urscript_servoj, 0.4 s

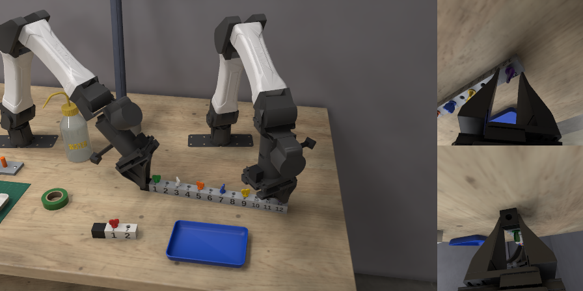R joints 58 21 109 14 80 -14, 279 93 20, 16 59 -79, -97 25 0, 25. L joints -17 17 103 60 90 -78, 365 437 44, 0 -1 -100, 87 49 0, 32. Camera 1117 256 710, -82 3 -57, 3 100 1
servoj([1.0172, 0.3596, 1.9071, 0.2404, 1.3931, -0.2431]) # right
rq_move(171) # right
servoj([-0.2976, 0.2977, 1.7893, 1.0519, 1.5631, -1.3545]) # left
rq_move(145) # left

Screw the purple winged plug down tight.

rq_move(206) # right
servoj([-0.3568, 0.4072, 1.6371, 1.0842, 1.5634, -0.5291]) # left
